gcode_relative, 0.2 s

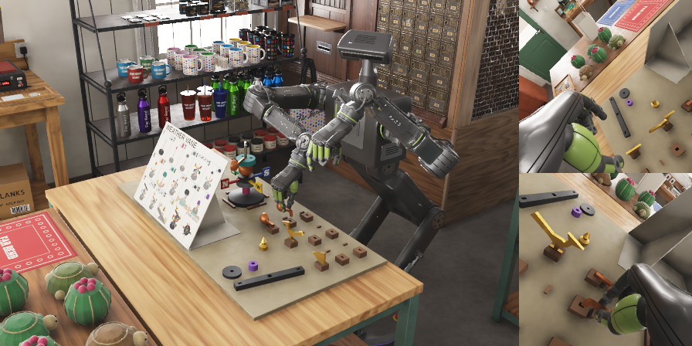R 451 106 68, 0 6 -100, 100 0 0, 0, tips 14 38 124, 16 56 126, 7 44 65, -10 41 58, -21 41 52. L 483 323 314, -1 -1 -100, -99 17 0, 39, tips 15 -9 124, 15 -84 126, 6 -44 74, -10 -40 66, -21 -39 60. Base. Camera 1490 1497 1008, -50 -75 -42, -83 56 0

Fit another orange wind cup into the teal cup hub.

T1 G91 G1 X-0.4 Y0.1 Z2.0 A0.0 B0.0 C0.0 S0.3
T1 M100 (middle) 0.0 0.0 2.1
T1 M100 (ring) -0.9 0.7 1.5
T1 M100 (little) -0.3 1.0 0.7
T2 G91 G1 X0.0 Y0.0 Z0.0 A0.0 B0.0 C0.0 S39.3
